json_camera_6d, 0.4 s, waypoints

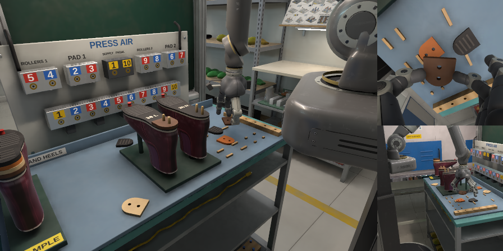R 167 -26 950, 1 90 43, -9 -43 90, 49, tips 0 -38 162, 30 94 176, 0 33 161, -30 95 176. Base. Camera 479, -2 -91 -42
{"arm": {"position": [0.167, -0.026, 0.950], "rotation": [-0.996, 0.052, -0.076, -0.091, -0.426, 0.900], "gripper": 0.049, "thumb": [0.000, -0.038, 0.162], "index": [0.030, 0.094, 0.176], "middle": [0.000, 0.033, 0.161], "ring": [-0.030, 0.095, 0.176]}, "base": [0.000, 0.000, 0.000]}

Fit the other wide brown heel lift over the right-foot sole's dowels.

{"arm": {"position": [0.105, -0.083, 0.829], "rotation": [-0.928, -0.141, 0.344, 0.371, -0.396, 0.840], "gripper": 0.033, "thumb": [0.000, -0.021, 0.153], "index": [0.030, 0.094, 0.176], "middle": [0.000, 0.007, 0.149], "ring": [-0.030, 0.094, 0.177]}, "base": [0.000, 0.000, 0.000]}
